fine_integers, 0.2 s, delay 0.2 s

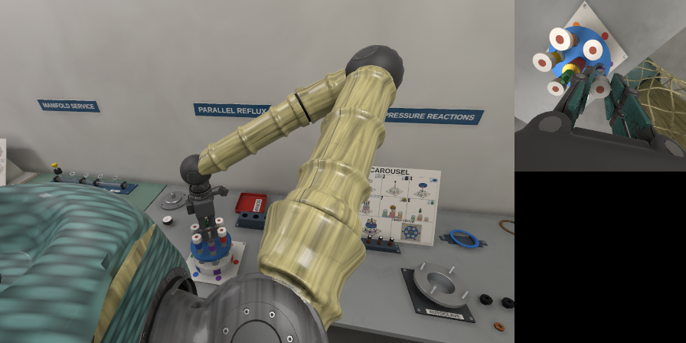R 504 -40 215, 0 0 -100, -94 -35 1, 28. Base. Camera -48 -234 789, 84 4 -54, 3 -100 -4
50416,-3978,21514,25735,-17930,-39,2767,0,0,0

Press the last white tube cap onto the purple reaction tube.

50439,-4059,17816,25746,-17942,-18,1474,1,0,1
